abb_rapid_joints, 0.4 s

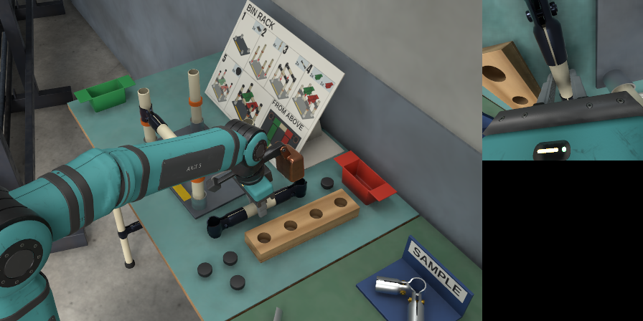R joints 18 -2 117 -5 55 22, 607 -195 822, 14 -12 -98, 61 79 0, 27. Camera -215 -468 1798, 68 26 -69, 35 -94 0
MoveAbsJ [18.2,-2.1,117.3,-4.6,54.7,21.8], vmax, fine, tool0;
g_MoveTo 27.4;

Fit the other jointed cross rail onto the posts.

MoveAbsJ [19.0,-4.3,111.2,-1.6,62.8,12.7], vmax, fine, tool0;
g_MoveTo 1.4;
